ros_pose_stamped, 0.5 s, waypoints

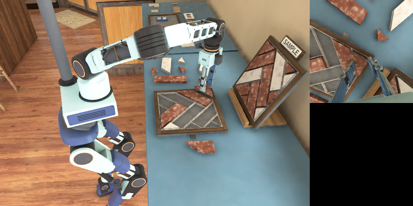R 530 -107 930, 0 0 -100, 88 47 0, 49. Base. Camera 2 -933 1609, 24 74 -63, 94 -33 -3
pose: {position: {x: 0.5298, y: -0.1067, z: 0.9304}, orientation: {x: -0.513, y: -0.858, z: 0.001, w: 0.002}}
gripper: {position: 0.0488}
base: {forward: 0.0000, left: 0.0000, turn_left: 0.000}

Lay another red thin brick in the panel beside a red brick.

pose: {position: {x: 0.5300, y: -0.1068, z: 0.9122}, orientation: {x: -0.513, y: -0.858, z: 0.001, w: 0.002}}
gripper: {position: 0.0382}
